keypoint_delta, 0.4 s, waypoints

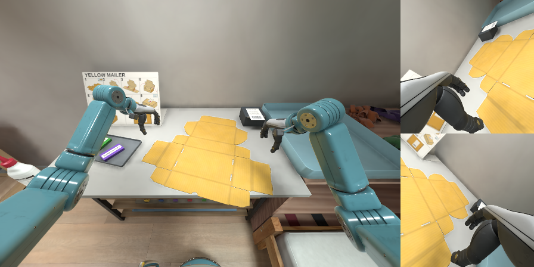R 272 383 373, 1 100 -2, -7 2 100, 66, tips 15 7 124, 21 88 126, 4 88 125. L -229 393 481, -1 100 -1, -45 -1 -89, 66, tips 15 -6 124, 21 -88 126, 4 -87 125. Base. Head 0 42. Camera 1469, 0 67 74, 100 0 0

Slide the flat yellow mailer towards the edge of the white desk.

R517619526487492479505506479t500500500i500500500m500500500 L517609558487490487491505473t500500500i500500500m500500500 E501500
